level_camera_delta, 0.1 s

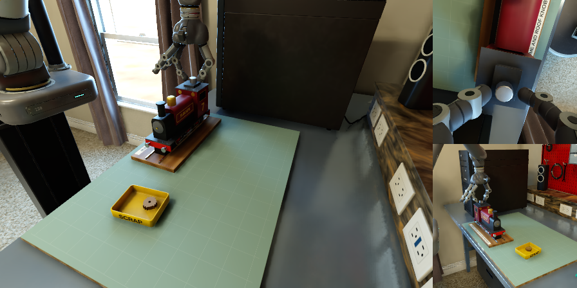R -79 239 796, 0 100 0, -97 0 26, 35, tips 0 -30 175, 30 125 157, 0 28 178, -30 123 159. Base. Camera 456, 1 55 83, 100 -2 0

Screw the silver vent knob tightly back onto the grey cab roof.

R500501499500502500496t500503501i500500500m500497500r500502498 B500500500
